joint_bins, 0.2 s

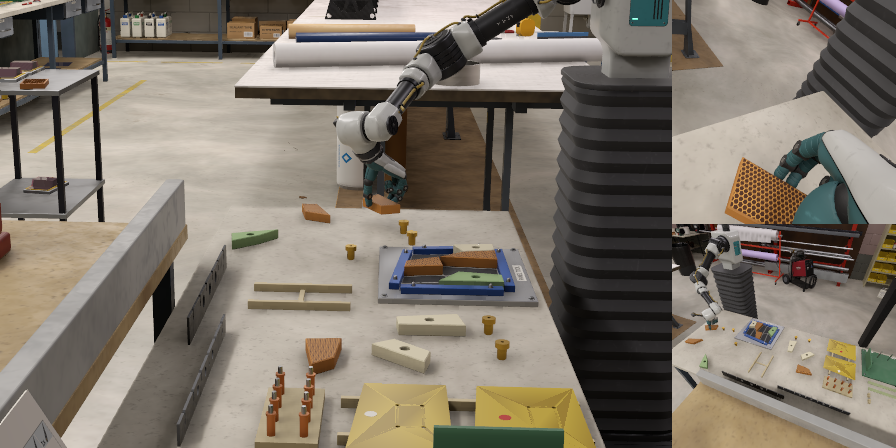R joints -9 58 62 77 -104 -144, 113 -603 841, -18 -11 -98, -52 86 0, 45, tips 15 14 125, 23 75 125, 6 74 125, -9 40 65, -21 39 58. Torso joints 455. Base. Camera 2615 -599 1473, -96 -4 -27, -5 100 1

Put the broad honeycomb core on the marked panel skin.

151 125 113 141 126 165 110 128 128 128 128 128 128 128 128 128 128 128 128 128 128 128 128 128 128 128
